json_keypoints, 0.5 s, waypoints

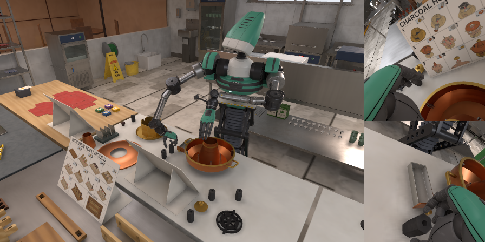R 430 -332 57, 1 0 -100, -70 71 -1, 31, tips 15 15 124, 15 78 125, 6 44 74, -10 40 66, -21 39 59. L 490 -84 257, 0 0 -100, -100 0 0, 96, tips 15 12 123, 21 -106 124, 4 -106 125, -13 -107 122, -28 -104 102. Base. Camera 1627 262 981, -80 -35 -48, -39 92 0
{"right": {"points": [428.9, -332.6, 177.3, 447.9, -350.5, 57.4, 412.3, -314.2, 57.2], "thumb": [15.1, 15.2, 124.2], "index": [14.6, 78.3, 125.1], "middle": [6.2, 43.8, 74.3], "ring": [-9.9, 40.2, 66.1], "little": [-21.0, 38.9, 59.5]}, "left": {"points": [490.0, -83.9, 376.8, 431.9, -83.9, 256.9, 547.9, -83.8, 256.8], "thumb": [15.0, 12.0, 123.1], "index": [21.1, -105.6, 124.2], "middle": [4.0, -106.2, 125.3], "ring": [-12.6, -106.9, 121.5], "little": [-28.1, -104.3, 102.2]}, "base": [0.0, 0.0, 0.000]}

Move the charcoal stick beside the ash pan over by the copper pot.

{"right": {"points": [429.0, -332.7, 177.3, 444.0, -346.6, 57.4, 416.4, -318.4, 57.2], "thumb": [15.2, 22.1, 124.2], "index": [14.7, 70.9, 125.1], "middle": [5.4, 43.8, 74.4], "ring": [-9.2, 40.2, 66.2], "little": [-21.4, 38.9, 59.3]}, "left": {"points": [490.0, -83.9, 376.9, 432.0, -83.9, 256.9, 548.0, -83.9, 256.9]}}
